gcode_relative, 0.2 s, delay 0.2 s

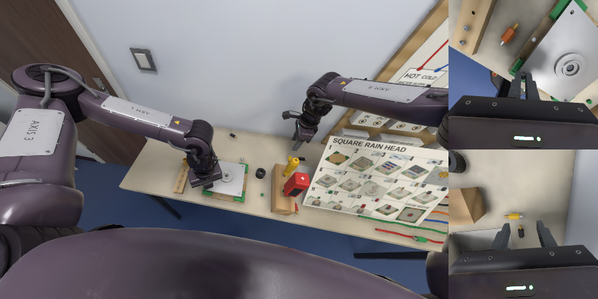R 593 -237 99, 0 0 -100, 100 -5 0, 50. L 347 114 64, 0 0 -100, 48 -88 0, 8. Base. Camera 129 12 634, 58 9 -81, 16 -99 0

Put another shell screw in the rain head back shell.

T2 G91 G1 X0.4 Y-0.5 Z-2.2 A-0.1 B0.5 C0.0 S0.0
